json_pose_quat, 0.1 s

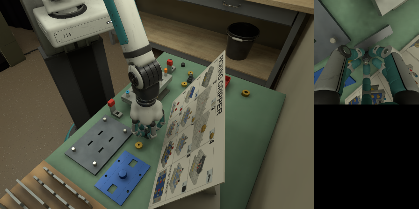R 549 31 36, -4 -1 -100, 90 42 -4, 25, tips 0 -21 147, 20 -6 147, 12 16 146, -12 17 146, -20 -6 147. Base. Camera 938 -186 636, -57 38 -73, 57 82 -2
{"arm": {"position": [0.549, 0.031, 0.036], "rotation": [0.014, -0.537, -0.844, 0.016], "gripper": 0.025, "thumb": [0.000, -0.021, 0.147], "index": [0.020, -0.006, 0.147], "middle": [0.012, 0.016, 0.146], "ring": [-0.012, 0.017, 0.146], "little": [-0.020, -0.006, 0.147]}, "base": [0.000, 0.000, 0.000]}

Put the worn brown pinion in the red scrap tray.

{"arm": {"position": [0.548, 0.031, 0.051], "gripper": 0.027, "thumb": [0.000, -0.022, 0.147], "index": [0.022, -0.007, 0.147], "middle": [0.013, 0.017, 0.146], "ring": [-0.013, 0.018, 0.146], "little": [-0.021, -0.007, 0.147]}}
